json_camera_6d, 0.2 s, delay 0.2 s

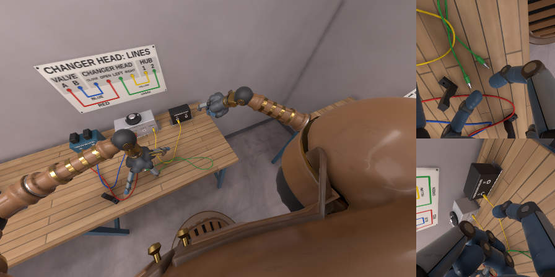R -21 -171 829, -63 5 78, 4 100 -3, 0, tips 0 28 137, 30 0 179, 0 -24 92, -29 0 179. L -313 169 748, 0 58 81, 84 45 -32, 24, tips 0 21 162, 146 0 157, 0 -22 163, -144 0 160. Base. Camera 808, 0 -58 -81
{"right": {"position": [-0.021, -0.171, 0.829], "rotation": [0.779, -0.012, 0.627, 0.042, 0.999, -0.033], "gripper": 0.000, "thumb": [0.000, 0.028, 0.137], "index": [0.030, 0.000, 0.179], "middle": [0.000, -0.024, 0.092], "ring": [-0.029, 0.000, 0.179]}, "left": {"position": [-0.313, 0.169, 0.748], "rotation": [0.548, -0.679, 0.488, 0.836, 0.447, -0.318], "gripper": 0.024, "thumb": [0.000, 0.021, 0.162], "index": [0.146, 0.000, 0.157], "middle": [0.000, -0.022, 0.163], "ring": [-0.144, 0.000, 0.160]}, "base": [0.000, 0.000, 0.000]}

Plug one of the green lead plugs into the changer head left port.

{"right": {"position": [-0.021, -0.171, 0.829], "rotation": [0.779, -0.012, 0.627, 0.042, 0.999, -0.033], "gripper": 0.000, "thumb": [0.000, 0.034, 0.122], "index": [0.030, 0.000, 0.179], "middle": [0.000, -0.022, 0.103], "ring": [-0.030, 0.000, 0.178]}, "left": {"position": [-0.309, 0.182, 0.775], "rotation": [0.556, -0.674, 0.486, 0.831, 0.453, -0.322], "gripper": 0.023, "thumb": [0.000, 0.022, 0.163], "index": [0.146, 0.000, 0.157], "middle": [0.000, -0.022, 0.163], "ring": [-0.146, 0.000, 0.158]}, "base": [0.000, 0.000, 0.000]}
